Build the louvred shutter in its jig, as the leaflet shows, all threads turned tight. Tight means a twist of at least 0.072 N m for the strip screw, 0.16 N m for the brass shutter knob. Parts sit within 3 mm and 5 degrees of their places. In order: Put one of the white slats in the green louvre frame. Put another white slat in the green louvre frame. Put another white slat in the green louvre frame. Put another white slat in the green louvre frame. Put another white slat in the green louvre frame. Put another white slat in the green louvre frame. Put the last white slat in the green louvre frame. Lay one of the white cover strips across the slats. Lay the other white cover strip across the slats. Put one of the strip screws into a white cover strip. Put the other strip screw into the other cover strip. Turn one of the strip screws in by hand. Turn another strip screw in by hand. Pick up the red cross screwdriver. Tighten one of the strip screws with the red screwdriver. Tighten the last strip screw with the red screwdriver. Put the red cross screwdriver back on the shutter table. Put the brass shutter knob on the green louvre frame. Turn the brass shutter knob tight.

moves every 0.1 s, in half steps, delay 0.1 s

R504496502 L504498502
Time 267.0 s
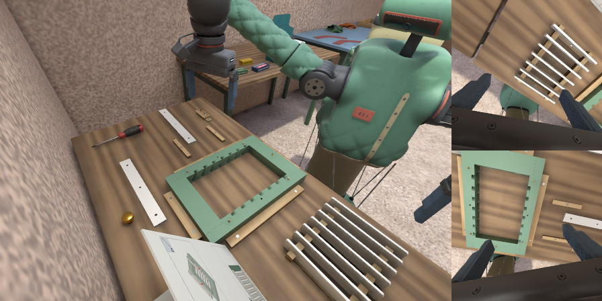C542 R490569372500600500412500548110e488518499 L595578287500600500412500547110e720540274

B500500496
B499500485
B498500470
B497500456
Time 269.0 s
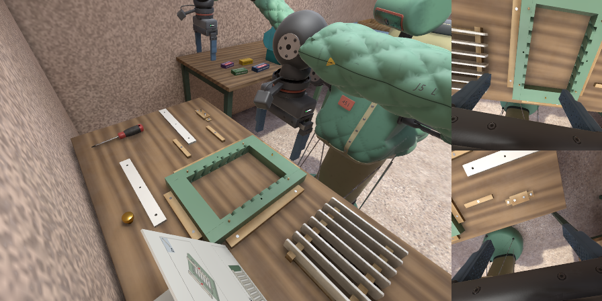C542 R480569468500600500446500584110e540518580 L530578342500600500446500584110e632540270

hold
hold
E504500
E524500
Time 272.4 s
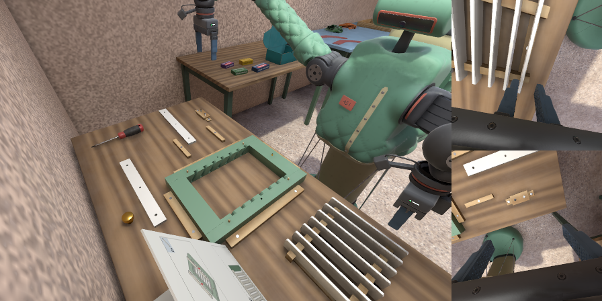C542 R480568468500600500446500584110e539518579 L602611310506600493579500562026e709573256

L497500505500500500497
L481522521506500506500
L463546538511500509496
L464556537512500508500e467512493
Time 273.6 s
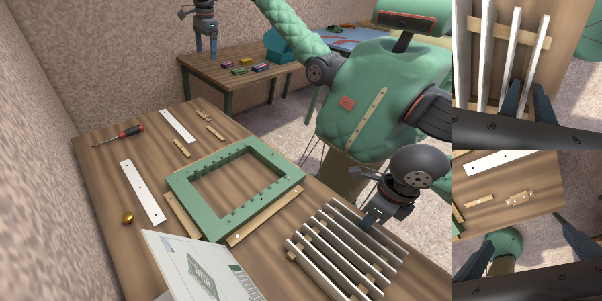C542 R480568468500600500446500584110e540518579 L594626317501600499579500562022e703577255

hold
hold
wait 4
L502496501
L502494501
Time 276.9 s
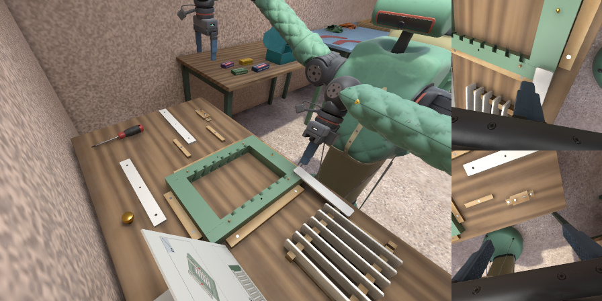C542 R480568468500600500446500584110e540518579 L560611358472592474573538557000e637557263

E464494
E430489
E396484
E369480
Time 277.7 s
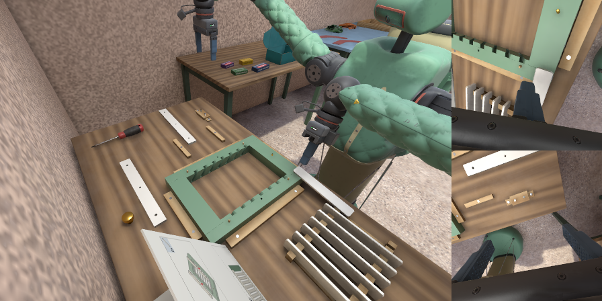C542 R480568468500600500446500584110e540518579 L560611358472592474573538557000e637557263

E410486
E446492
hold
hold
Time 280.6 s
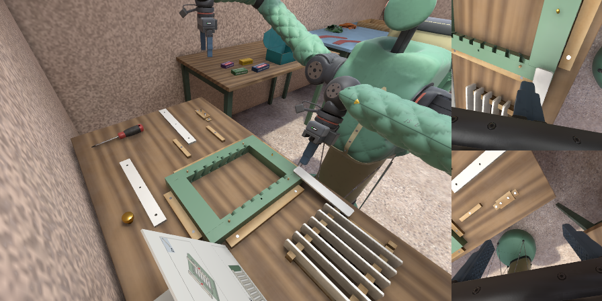C542 R479571484500600494471505596110e548528592 L560611358472592474573538557000e638557263

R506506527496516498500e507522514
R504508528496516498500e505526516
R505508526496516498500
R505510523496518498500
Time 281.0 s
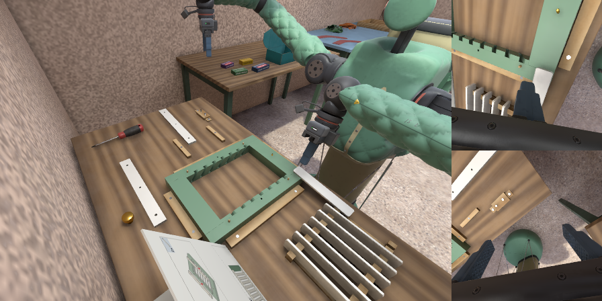C542 R479573489501600491483509598110e551534597 L560611358472592474573538557000e638557263

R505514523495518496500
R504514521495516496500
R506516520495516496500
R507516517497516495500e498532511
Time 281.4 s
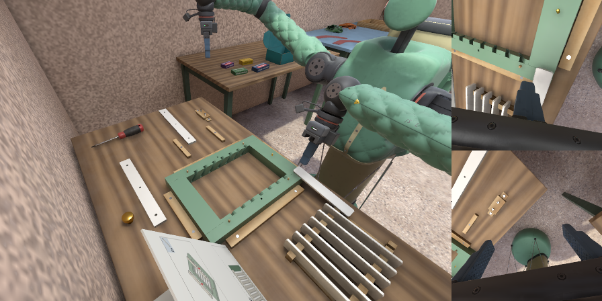C542 R480576494503599487495513599110e553541601 L560611358472592474573538557000e638557263

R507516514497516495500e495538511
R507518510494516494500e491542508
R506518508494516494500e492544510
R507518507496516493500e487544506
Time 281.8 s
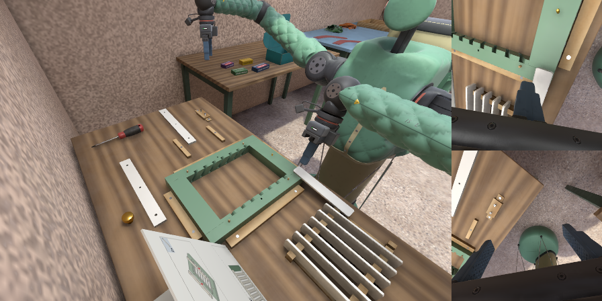C542 R481581497505598483509517598110e554550605 L560611358472592474573538557000e638557263

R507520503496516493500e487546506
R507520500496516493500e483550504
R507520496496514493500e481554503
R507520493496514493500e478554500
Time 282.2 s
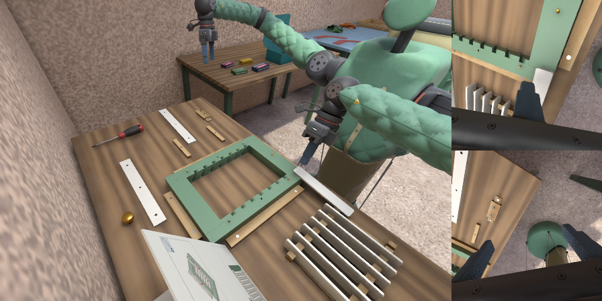C542 R481585498507597479520519596110e554556607 L560611358472592474573538557000e638557263

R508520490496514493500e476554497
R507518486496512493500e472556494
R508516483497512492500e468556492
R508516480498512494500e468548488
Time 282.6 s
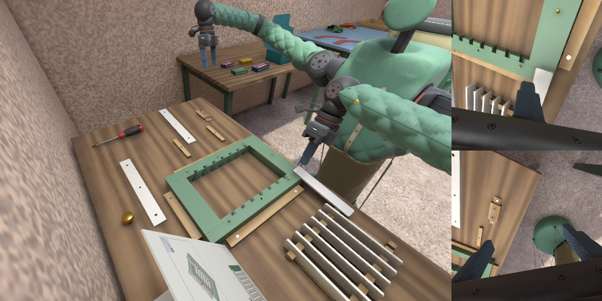C542 R482590495510596474531521593110e550568607 L560611358472592474573538557000e638557263

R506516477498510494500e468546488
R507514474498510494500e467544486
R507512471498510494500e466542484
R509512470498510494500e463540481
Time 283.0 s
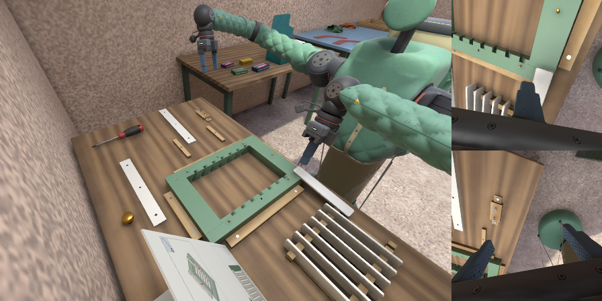C542 R483593491513595473539521590110e546573606 L560611358472592474573538557000e638557263

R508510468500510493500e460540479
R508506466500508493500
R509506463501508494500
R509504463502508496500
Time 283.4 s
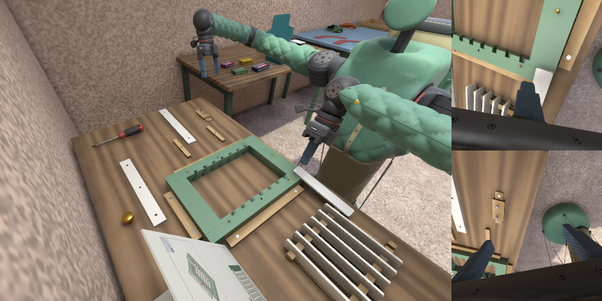C542 R484596484516594471546519587110e539581601 L560611358472592474573538557000e638557263

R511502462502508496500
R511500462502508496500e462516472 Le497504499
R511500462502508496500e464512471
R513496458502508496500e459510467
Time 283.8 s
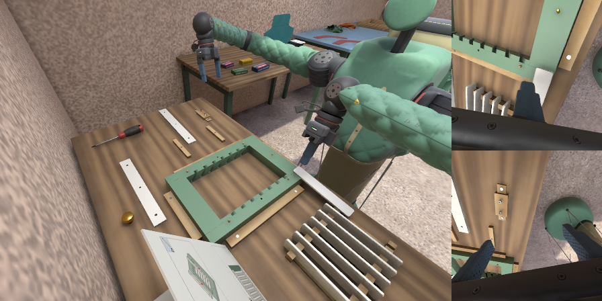C542 R485598478517594472551516585110e534584598 L560611358472592474573538557000e638557263

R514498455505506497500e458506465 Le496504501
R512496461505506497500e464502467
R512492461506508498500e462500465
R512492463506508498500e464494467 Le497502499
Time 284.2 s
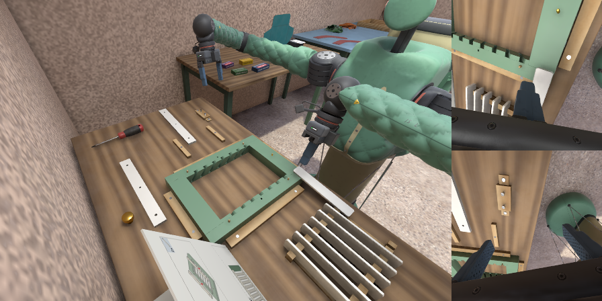C542 R487598469518595474555512582110e527584593 L560611358472592474573538557000e638557263

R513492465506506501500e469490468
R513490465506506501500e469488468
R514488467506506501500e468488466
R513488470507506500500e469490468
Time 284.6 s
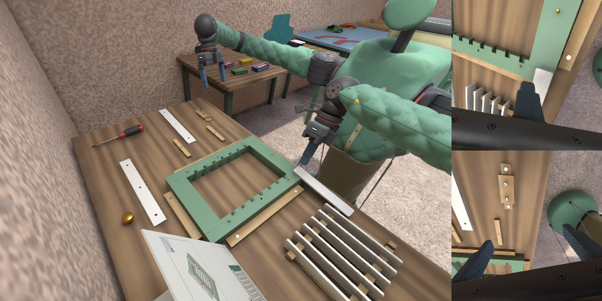C542 R489596462517596477560509580110e521582587 L560611358472592474573538557000e638557263

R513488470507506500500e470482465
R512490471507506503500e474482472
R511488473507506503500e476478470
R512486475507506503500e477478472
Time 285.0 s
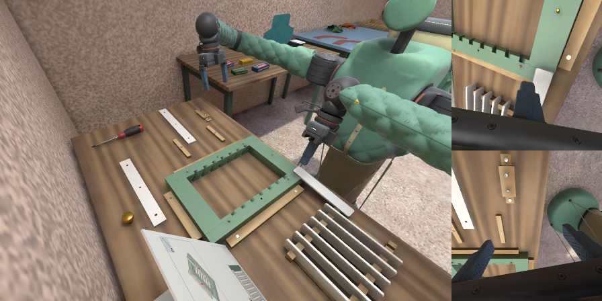C542 R492595455515597481563505577110e515578580 L560611358472592474573538557000e638557263

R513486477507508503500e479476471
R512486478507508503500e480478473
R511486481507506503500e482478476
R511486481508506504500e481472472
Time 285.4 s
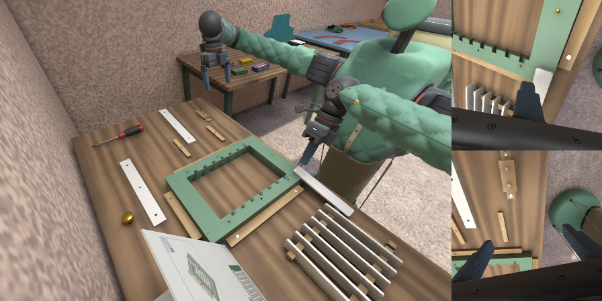C542 R493592450513598486567502574110e512573575 L560611358472592474573538557000e638557263

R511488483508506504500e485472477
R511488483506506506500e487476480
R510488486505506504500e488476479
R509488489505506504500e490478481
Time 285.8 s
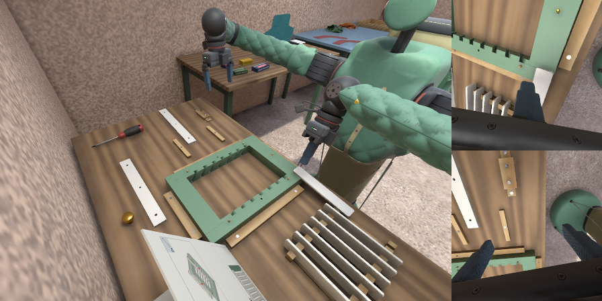C542 R495591447509599490570501571110e510567572 L560611358472592474573538557000e638557263

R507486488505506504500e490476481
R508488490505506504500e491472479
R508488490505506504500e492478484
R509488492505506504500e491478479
